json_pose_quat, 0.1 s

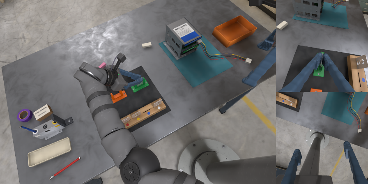R 327 -94 306, 0 0 -100, 19 -98 0, 124. L 651 80 72, -22 -67 -71, -95 31 0, 0. Camera 358 313 709, 35 -26 -90, -72 -69 -8
{"right": {"position": [0.327, -0.094, 0.306], "rotation": [0.001, -0.995, -0.096, 0.000], "gripper": 0.124}, "left": {"position": [0.651, 0.080, 0.072], "rotation": [0.309, 0.543, -0.748, 0.225], "gripper": 0.000}}

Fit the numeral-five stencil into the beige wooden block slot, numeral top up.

{"left": {"position": [0.651, 0.080, 0.077]}}
